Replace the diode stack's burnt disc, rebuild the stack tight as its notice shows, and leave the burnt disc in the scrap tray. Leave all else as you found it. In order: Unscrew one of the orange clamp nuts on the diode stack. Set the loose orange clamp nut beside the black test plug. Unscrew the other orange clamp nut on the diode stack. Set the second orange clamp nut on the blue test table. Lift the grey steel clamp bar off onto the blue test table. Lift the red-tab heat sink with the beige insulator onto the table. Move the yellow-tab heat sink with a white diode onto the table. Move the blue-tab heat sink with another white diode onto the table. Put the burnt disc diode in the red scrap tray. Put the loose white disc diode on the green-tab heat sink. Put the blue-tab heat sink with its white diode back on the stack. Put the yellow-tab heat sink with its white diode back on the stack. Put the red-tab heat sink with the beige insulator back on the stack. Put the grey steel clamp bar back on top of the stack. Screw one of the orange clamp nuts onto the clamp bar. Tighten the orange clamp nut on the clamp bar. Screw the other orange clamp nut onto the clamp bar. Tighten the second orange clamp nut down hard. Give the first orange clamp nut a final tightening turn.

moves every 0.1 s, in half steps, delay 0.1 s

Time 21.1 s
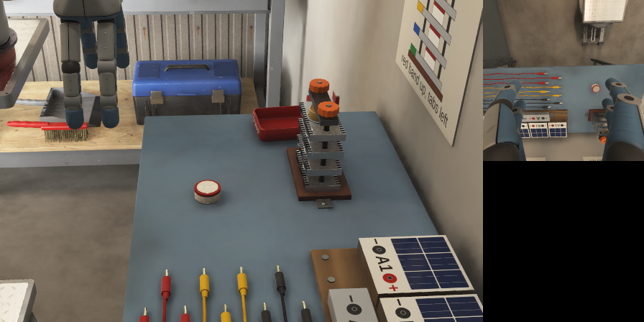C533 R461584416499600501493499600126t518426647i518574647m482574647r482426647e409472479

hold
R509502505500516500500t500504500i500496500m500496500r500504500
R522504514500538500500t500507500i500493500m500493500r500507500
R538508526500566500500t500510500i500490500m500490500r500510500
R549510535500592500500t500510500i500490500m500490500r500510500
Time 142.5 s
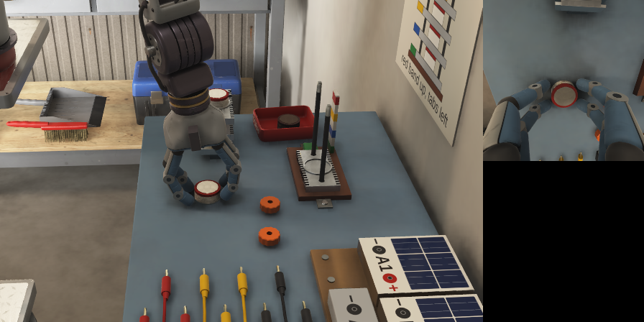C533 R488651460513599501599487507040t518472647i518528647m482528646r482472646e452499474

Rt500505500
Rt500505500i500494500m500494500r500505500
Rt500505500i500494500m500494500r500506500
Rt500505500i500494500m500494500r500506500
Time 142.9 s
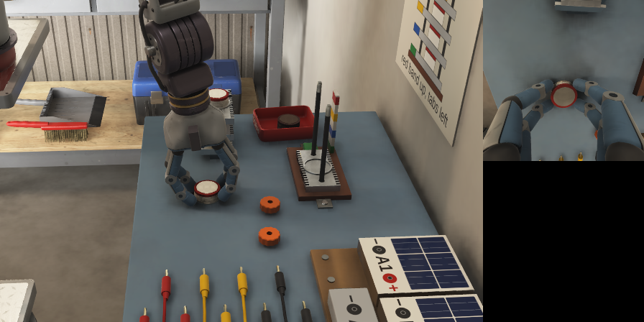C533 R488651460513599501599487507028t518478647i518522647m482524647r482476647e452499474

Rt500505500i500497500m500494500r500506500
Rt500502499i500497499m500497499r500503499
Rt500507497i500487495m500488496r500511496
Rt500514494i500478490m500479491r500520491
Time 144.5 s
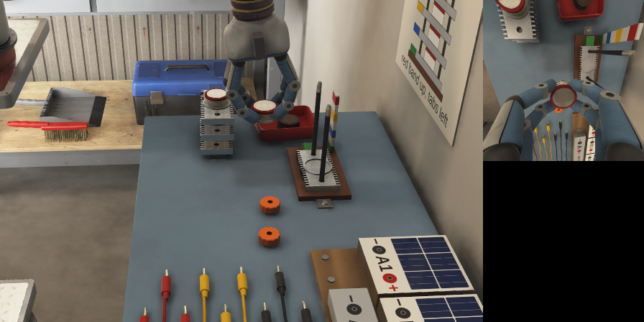C533 R513616468513599501599487507019t519482646i518517646m482518646r482481646e443485489

R589454527
R580466525
R562482520
R536510512
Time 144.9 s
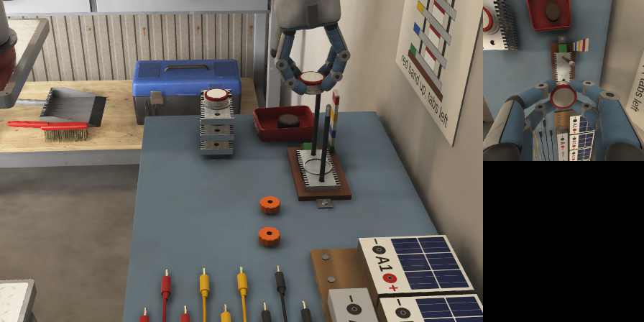C533 R530608473513599501599487507019t519482646i518517646m482518646r482481646e448488492

R515538504
R503560501
R500572500
R500576500
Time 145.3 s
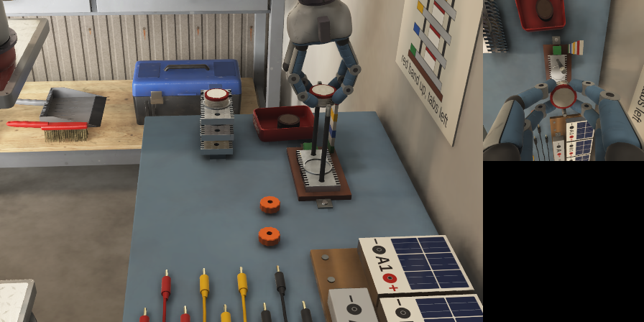C533 R533617474513599501599487507019t519482646i518517646m482518646r482481646e454493492

R500576500
R500576500
R500572500
R500560500
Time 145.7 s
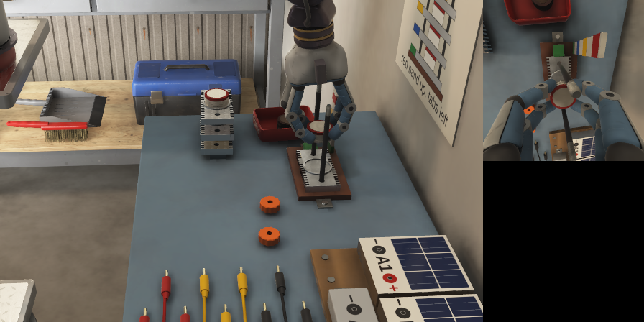C533 R533633474513599501599487507019t519482646i518517646m482518646r482481646e461501490

R500542500
R500522500
hold
hold
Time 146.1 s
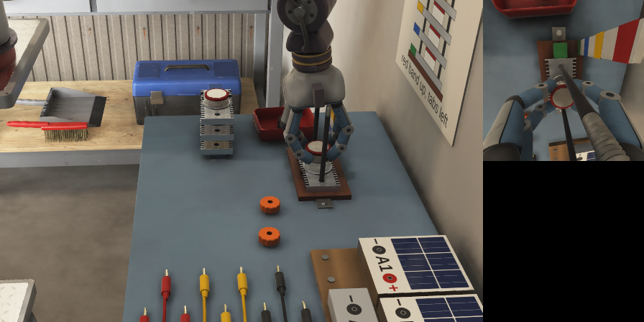C533 R533641474513599501599487507019t519482646i518517646m482518646r482481646e465507489

hold
R500506500t499516493i501477490m501478491r501524490
R501512502
R503516501
R503514501
